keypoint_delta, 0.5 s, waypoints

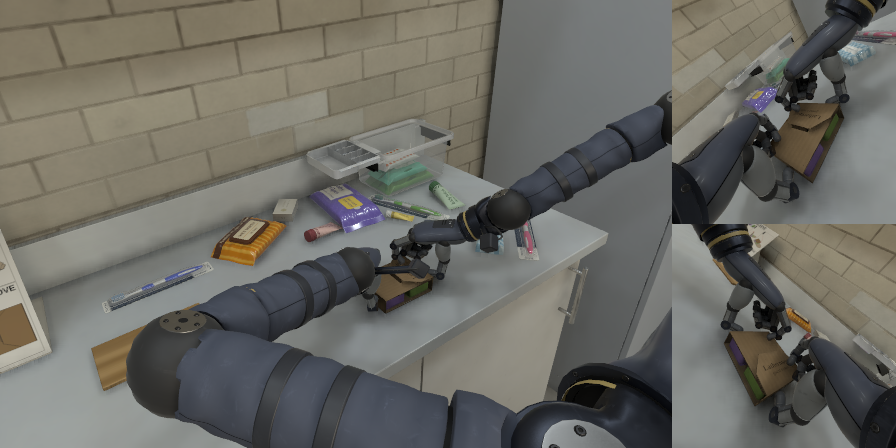R 120 576 745, -34 94 3, -89 -33 33, 27, tips 16 18 106, 16 77 108, 6 43 74, -10 40 66, -22 39 60. L 39 579 696, 11 96 25, -7 25 -96, 27, tips 16 -18 106, 16 -77 108, 6 -43 74, -10 -40 66, -22 -39 60. Base. Camera 600, -3 52 85, 100 6 0

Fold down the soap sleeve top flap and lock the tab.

R488499503517502495523512492t500500499i500500500m500500500r500500500l500500500 L499503501501498502501501494t501500499i500501500m500500500r500500500l500500500 B500500500
